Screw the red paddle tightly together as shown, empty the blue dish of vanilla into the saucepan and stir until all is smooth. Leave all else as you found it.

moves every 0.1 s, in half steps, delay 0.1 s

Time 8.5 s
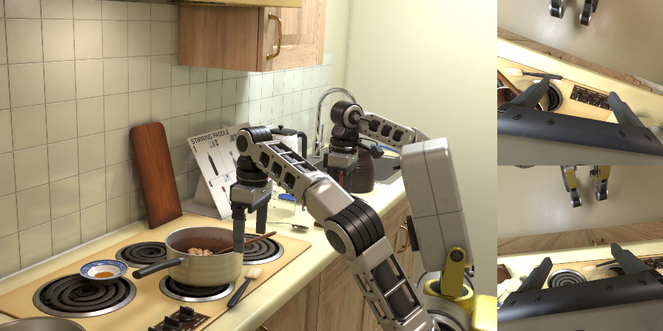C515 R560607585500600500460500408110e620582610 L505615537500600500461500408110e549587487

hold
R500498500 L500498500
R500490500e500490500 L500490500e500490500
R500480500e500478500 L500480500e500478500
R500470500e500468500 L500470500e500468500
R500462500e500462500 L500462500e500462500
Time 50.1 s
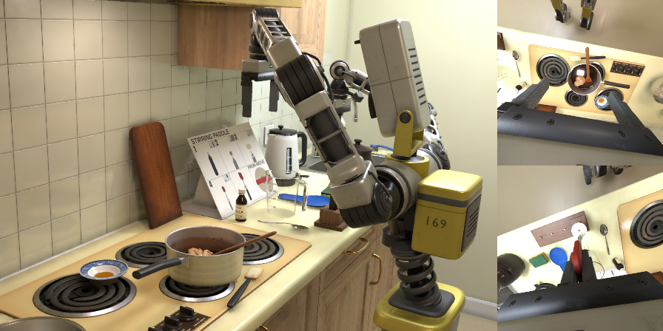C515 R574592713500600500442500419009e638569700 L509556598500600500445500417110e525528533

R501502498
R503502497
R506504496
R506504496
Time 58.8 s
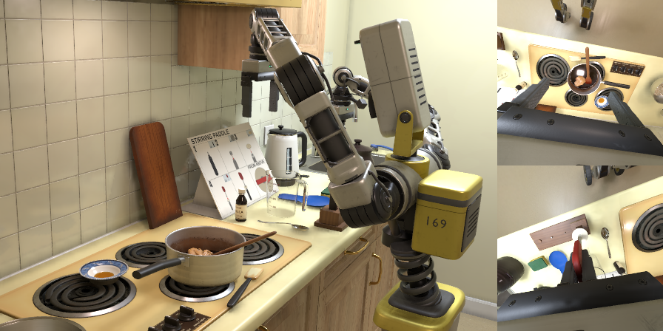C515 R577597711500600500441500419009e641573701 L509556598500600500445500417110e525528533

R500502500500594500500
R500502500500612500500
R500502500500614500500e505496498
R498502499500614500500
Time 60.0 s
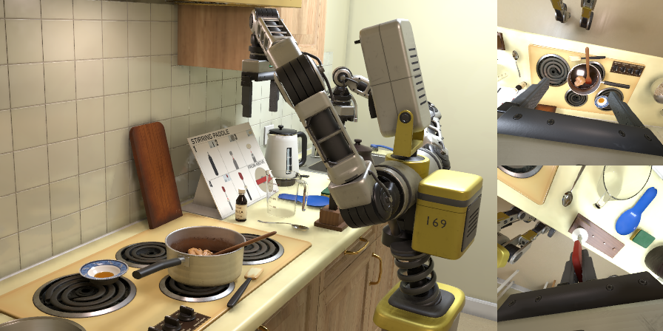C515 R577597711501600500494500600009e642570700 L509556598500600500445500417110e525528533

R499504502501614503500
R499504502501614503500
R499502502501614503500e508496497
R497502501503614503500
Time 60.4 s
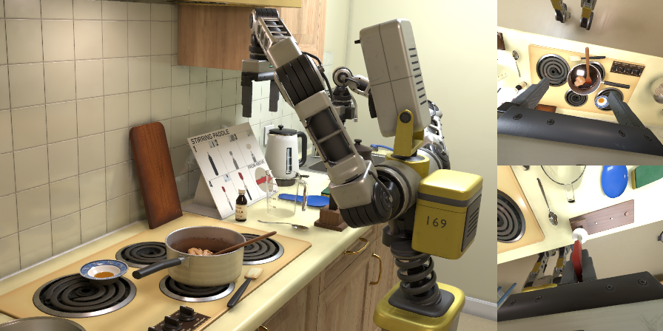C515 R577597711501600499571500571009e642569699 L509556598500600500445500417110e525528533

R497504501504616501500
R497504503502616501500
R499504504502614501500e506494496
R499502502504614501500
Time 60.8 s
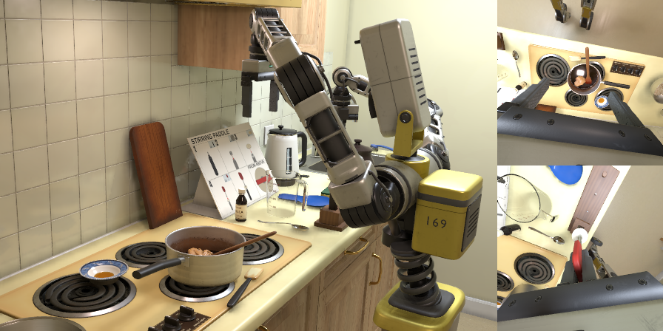C515 R577597711501600499600499493009e642568699 L509556598500600500445500417110e525528533

R499502502504614501500
R499502502502614501500
R501502503502614501500e505494498
R501502503502614501500
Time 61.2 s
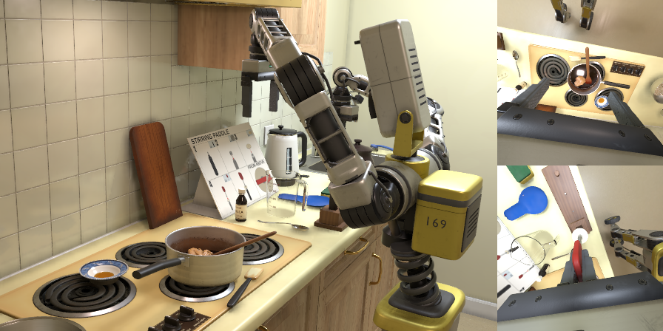C515 R577597711500600499561500421009e643567698 L509556598500600500445500417110e525528533

R499500502502608501540
R499500502502568501540
R499500502500524500537
R500500500500504500500
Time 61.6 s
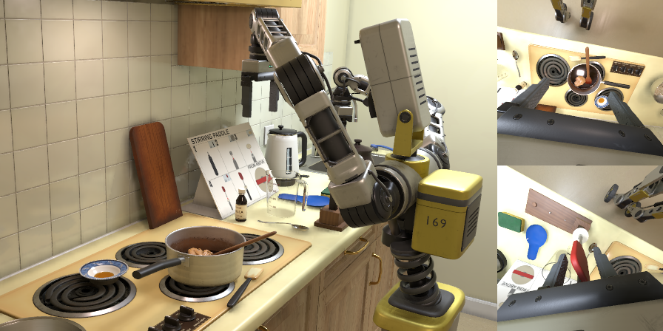C515 R577597711500600500514500401054e643567698 L509556598500600500445500417110e525528533

hold
hold
R500500500500492500500
R500500500500454500500
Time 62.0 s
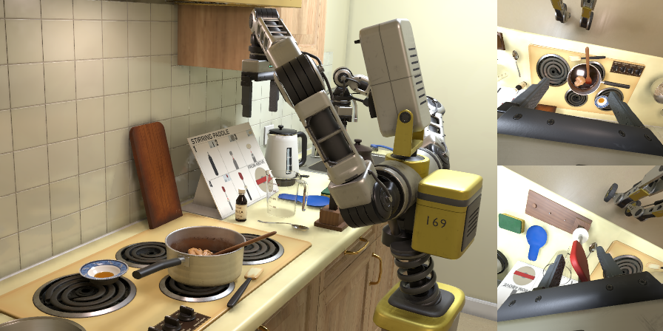C515 R577597711500600500516500401060e643567698 L509556598500600500445500417110e525528533

R500500500500412500500e500502500
R500500500500392500500
R500498500500388500500
R500500500500388500500e499504502
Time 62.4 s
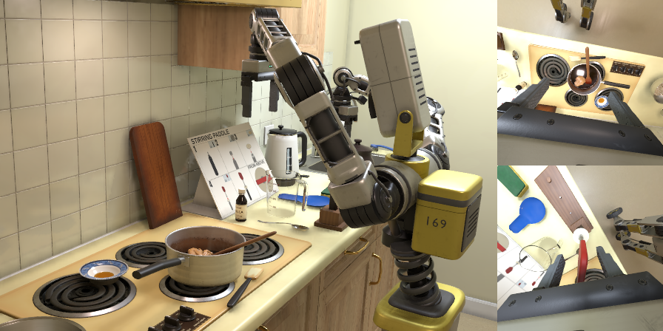C515 R577597711500600500577500437060e643568699 L509556598500600500445500417110e525528533

R500502500500388500500
R500500500500388500500
R500500500500388500500
R500500500500390500500e500500500
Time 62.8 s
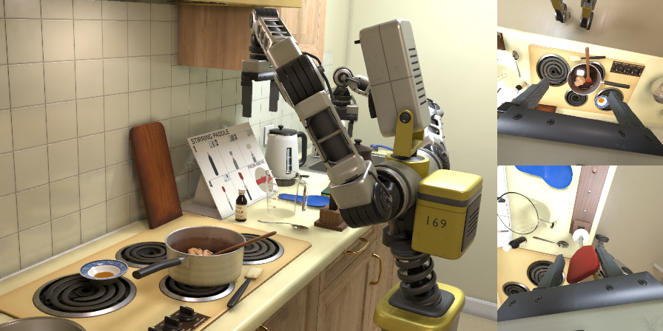C515 R577597711500600500599500515060e642569699 L509556598500600500445500417110e525528533

R502500501500390500500
R500500500502388501500
R500502500500388500500
R500500500500388500500
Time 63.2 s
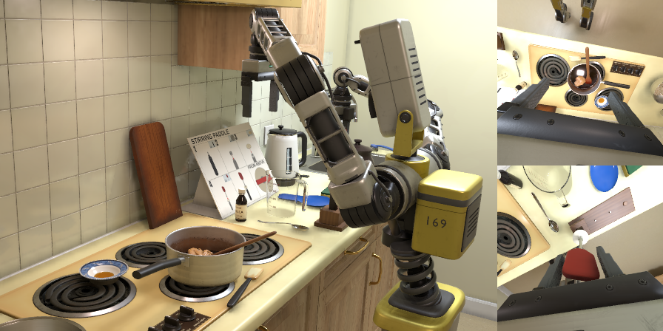C515 R577597711500600500556500583060e642570700 L509556598500600500445500417110e525528533

R500500500500388500500e500500500
R500500500500388500500
R500498500500388500500
R500500500500390500500
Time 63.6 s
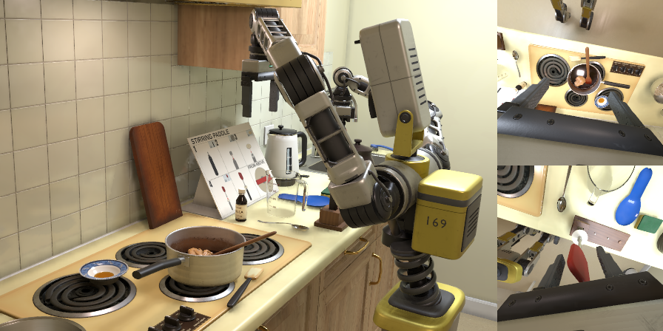C515 R577597711500600500476500597060e642571700 L509556598500600500445500417110e525528533

R500500500500390500500
R500500500500388500500e500500500
R500500500500388500500
R500500500500388500500
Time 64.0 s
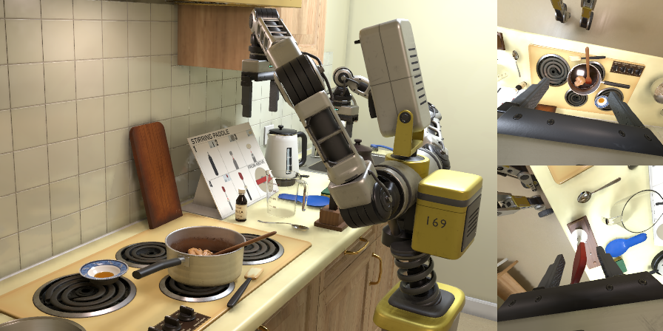C515 R577597711500600500412500548060e642572700 L509556598500600500445500417110e525528533

R500502500500388500500
R500500500500388500500e500500500
R500500500500388500500
R500498500500390500500
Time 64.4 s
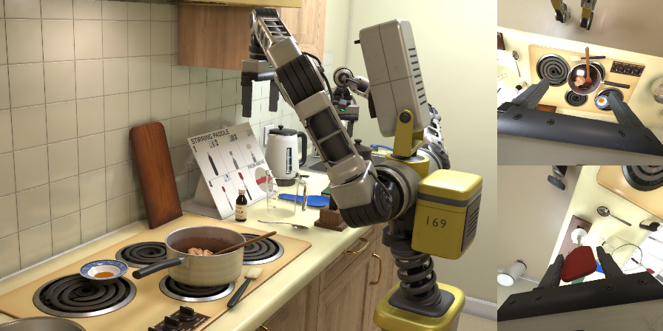C515 R577597711499600500405500468060e642572700 L509556598500600500445500417110e525528533

R500500500501390498500
R500500500500388500500
R500500500500396500460e500500500
R500500500500434500460
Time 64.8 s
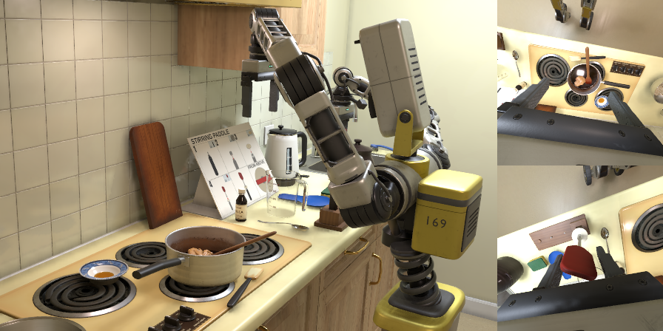C515 R577597711500600500458500409058e641573701 L509556598500600500445500417110e525528533

R500500500500476500460
R500500500500496500473
hold
hold
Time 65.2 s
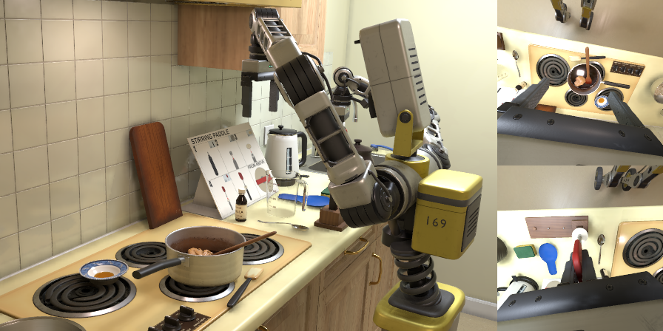C515 R577597711500600500468500405009e641573701 L509556598500600500445500417110e525528533

hold
hold
R500506500500546500500
R500510500500592500500
R500512500500612500500
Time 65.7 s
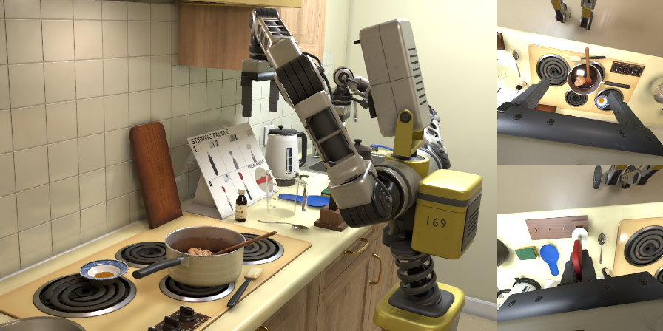C515 R577597711500600500448500415009e641573701 L509556598500600500445500417110e525528533

R499514502498614499500e505498498
R499514502498612499500e508496497
R499514502498612499500e507502498
R499514502497614501500e504502500
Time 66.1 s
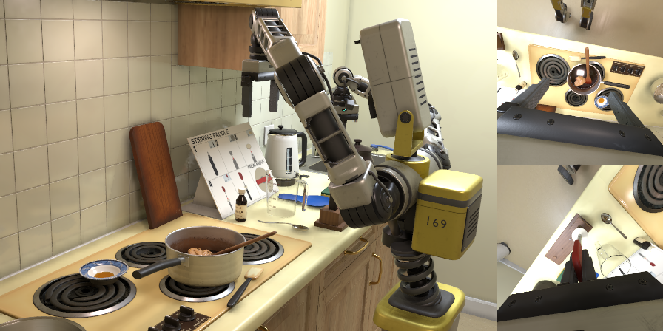C515 R577597711500600501402500481009e642572700 L509556598500600500445500417110e525528533

R499514502499614502500e507502498
R498514499499612502500e507500498
R497514501499612502500
R497514501499614502500
